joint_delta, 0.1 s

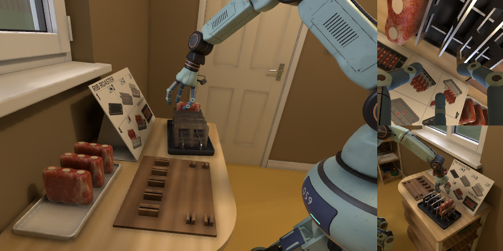R joints 40 37 83 23 44 -151, 495 -369 173, 28 1 -96, -11 99 -2, 59, tips 0 -38 147, 32 19 147, -32 19 146. Torso joints 277. Base. Camera 445 455 435, -1 -92 -40, -99 -4 10

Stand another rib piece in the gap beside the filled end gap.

R447488521484474563501t500500500i500500500m500500499 B500500500
